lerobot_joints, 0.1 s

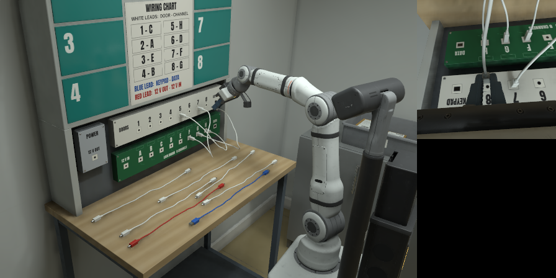R joints 19 4 88 14 47 -21, 624 -156 236, 68 -5 -73, 7 100 0, 11. Torso joints 289. Base. Camera -236 1134 774, 52 -75 -41, -81 -58 2
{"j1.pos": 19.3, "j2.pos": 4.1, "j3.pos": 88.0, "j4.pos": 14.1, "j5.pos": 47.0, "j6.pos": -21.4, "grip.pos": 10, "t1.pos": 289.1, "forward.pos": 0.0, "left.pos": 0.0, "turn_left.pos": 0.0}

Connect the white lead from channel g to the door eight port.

{"j1.pos": 19.2, "j2.pos": 4.9, "j3.pos": 87.2, "j4.pos": 14.2, "j5.pos": 46.7, "j6.pos": -21.5, "grip.pos": 0, "t1.pos": 289.1, "forward.pos": 0.0, "left.pos": 0.0, "turn_left.pos": 0.0}
